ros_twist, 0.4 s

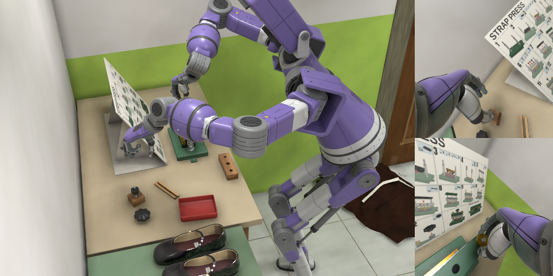R 501 -109 156, 1 0 -100, 62 -79 0, 25, tips 11 25 124, 25 65 126, 7 66 126, -10 43 55. L 610 240 172, 0 0 -100, -99 16 0, 43, tips 15 -18 124, 23 -76 125, 6 -76 125, -10 -40 66. Base. Camera 335 1490 1155, 4 -80 -59, -100 -2 -3

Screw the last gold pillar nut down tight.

right_twist: {linear: {x: -0.003, y: -0.025, z: 0.068}, angular: {x: 0.00, y: 0.00, z: 0.15}}
right_gripper: {position: 0.041}
right_thumb: {thumb_x: 0.006, thumb_y: -0.022, thumb_z: 0.001}
right_index: {index_x: 0.000, index_y: 0.032, index_z: -0.001}
right_middle: {middle_x: 0.001, middle_y: 0.023, middle_z: -0.001}
right_ring: {ring_x: 0.000, ring_y: -0.002, ring_z: 0.012}
left_twist: {linear: {x: 0.034, y: 0.067, z: -0.052}, angular: {x: -0.02, y: -0.01, z: 0.62}}
left_gripper: {position: 0.042}
left_thumb: {thumb_x: 0.000, thumb_y: 0.000, thumb_z: 0.000}
left_index: {index_x: 0.000, index_y: 0.000, index_z: 0.000}
left_middle: {middle_x: 0.000, middle_y: 0.000, middle_z: 0.000}
left_ring: {ring_x: 0.000, ring_y: 0.000, ring_z: 0.000}
cmd_vel: {linear: {x: 0.000, y: 0.000}, angular: {z: 0.000}}
